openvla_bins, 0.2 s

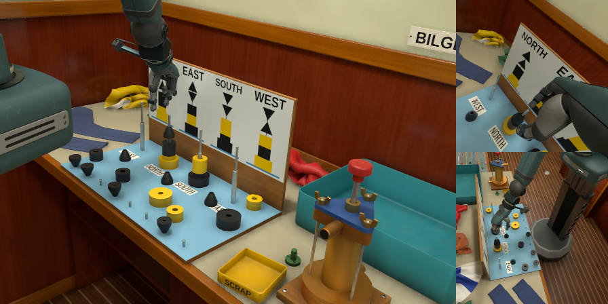R -174 -125 1171, -21 87 45, 46 -32 83, 25, tips 15 19 125, 15 75 125, 7 43 74. Camera 1400, 6 -91 -41

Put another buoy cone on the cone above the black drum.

129 159 123 128 129 124 66 128 128 128 128 128 128 128 128 128
